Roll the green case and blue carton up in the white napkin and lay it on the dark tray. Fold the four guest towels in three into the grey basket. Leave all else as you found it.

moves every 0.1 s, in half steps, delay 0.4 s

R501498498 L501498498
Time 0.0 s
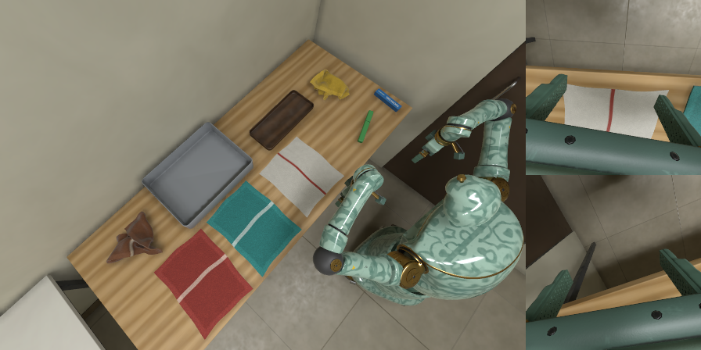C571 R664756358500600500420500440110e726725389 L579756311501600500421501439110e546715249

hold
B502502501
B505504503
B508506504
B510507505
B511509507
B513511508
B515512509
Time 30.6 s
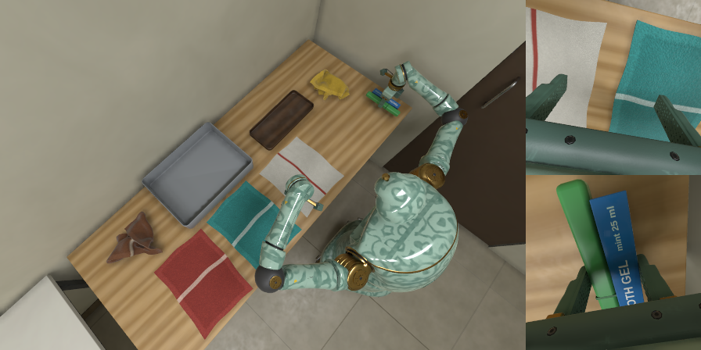C571 R643783440499600500567500574055e697745393 L524756302501600500431501428110e500715236

R425492427499464502500
R424494424497462501500
R422494424498462499500
R422494424500464500500
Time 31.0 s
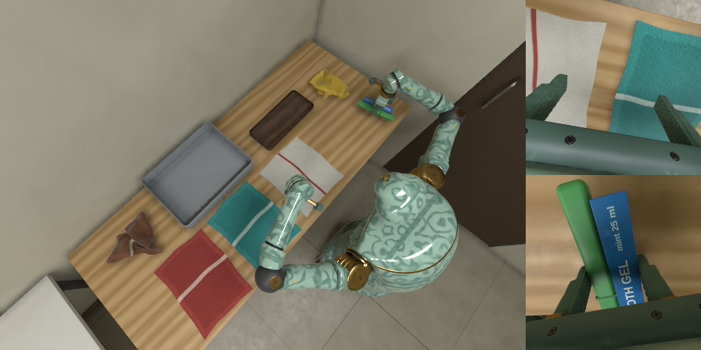C571 R631782428500600500550500587055e693744395 L524756302501600500431501428110e500715236

R424496424499464502500
R427496428499466502500
R430496431499468502500
R434498432499468502500
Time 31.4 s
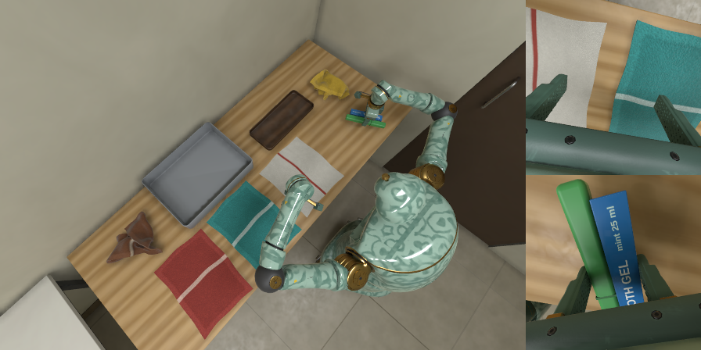C571 R615780413500600500525500597055e684743399 L524756302500600500431501428110e500715236

R438498433497470501500
R439498436498472499500
R436498437500472500500
R436500437499472502500
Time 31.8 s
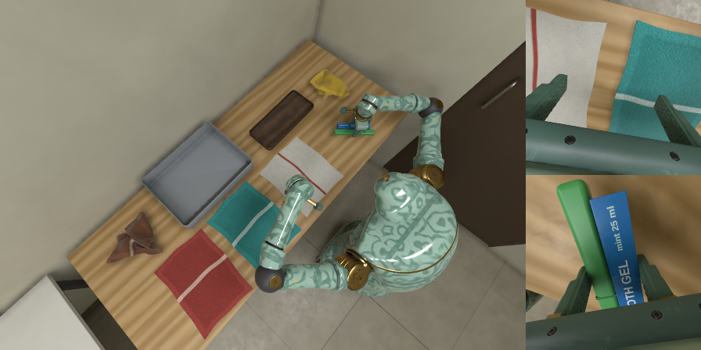C571 R599780398500600501500499600055e670741403 L524756302501600500431501428110e500715236

R439500436499472502500
R439500436499472502500
R439500436499474502500
R439502436499474502500
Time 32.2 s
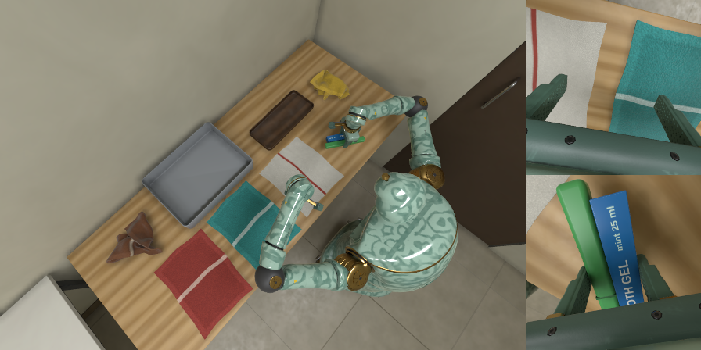C571 R586780384500600500478500598055e653740405 L524756302500600500431501428110e500715236

R439502436500474500500
R441502436500474500500
R441502436499474502500
R439502436499474502500
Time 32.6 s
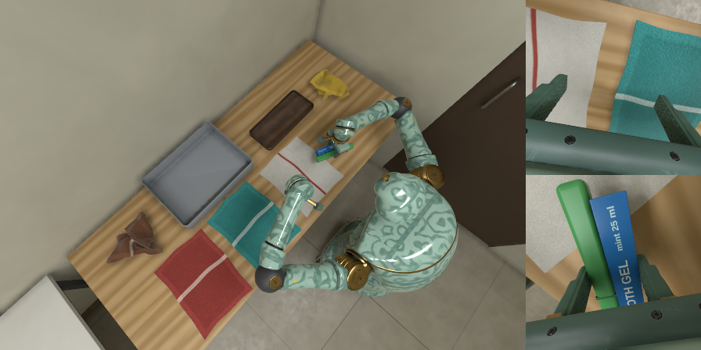C571 R573780371500600500459500591055e636739402 L524756302501600500431501428110e500715236

R439504436499474502500
R443504437499476502500
R455504450500480500500
R468502464502486501500
